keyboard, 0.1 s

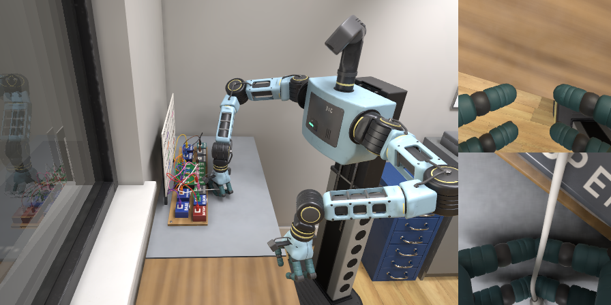R -9 864 1180, 0 100 -1, -64 0 77, 0, tips 19 -4 107, 19 5 107, -19 5 107, -19 -4 107. L 191 719 639, -11 99 -4, -36 0 93, 27, tips 19 22 109, 19 -21 109, -19 -22 109, -19 21 109. Base. Camera 854, 2 48 88, 100 -4 0

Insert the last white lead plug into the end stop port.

R> a1 r1 k1 j2 z3 thumb 0 -9 3 index 0 11 5 middle 0 11 5 ring 0 -11 5
